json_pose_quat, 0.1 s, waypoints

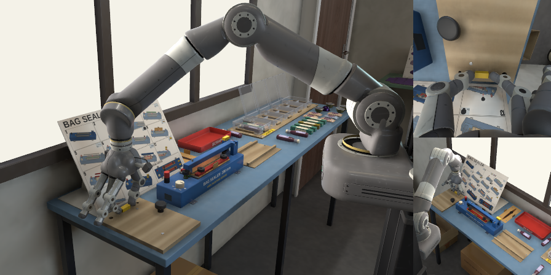R 703 139 23, 0 0 -100, 29 96 0, 32, tips 0 -29 176, 30 124 157, 0 27 178, -30 125 157. Base. Camera 196 1032 595, 27 -90 -34, -96 -29 3
{"arm": {"position": [0.703, 0.139, 0.023], "rotation": [0.001, -0.149, -0.989, 0.002], "gripper": 0.032, "thumb": [0.000, -0.029, 0.176], "index": [0.030, 0.124, 0.157], "middle": [0.000, 0.027, 0.178], "ring": [-0.030, 0.125, 0.157]}, "base": [0.000, 0.000, 0.000]}

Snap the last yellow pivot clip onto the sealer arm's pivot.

{"arm": {"rotation": [0.000, -0.148, -0.989, 0.002], "gripper": 0.013, "thumb": [0.000, -0.020, 0.174], "index": [0.030, 0.119, 0.161], "middle": [0.000, 0.013, 0.174], "ring": [-0.030, 0.122, 0.160]}}
